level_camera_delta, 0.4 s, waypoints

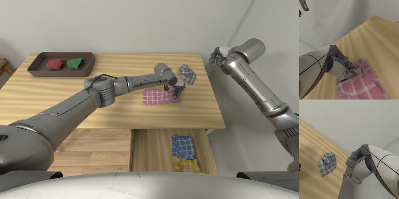R 354 477 554, 0 98 17, 0 -17 98, 28, tips 15 29 134, 25 73 136, 7 73 135, -11 73 131. L 176 683 503, -1 100 0, -99 -1 -16, 0, tips 17 -39 135, 26 -55 136, 6 -57 136, -11 -52 131. Base. Head 0 56. Camera 1520, 0 83 56, 100 0 0

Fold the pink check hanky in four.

R500500500500500500499t500500500i500500501r500500500 L495496500500501500499t502481494i497510497m500506497r500500500 B500499500
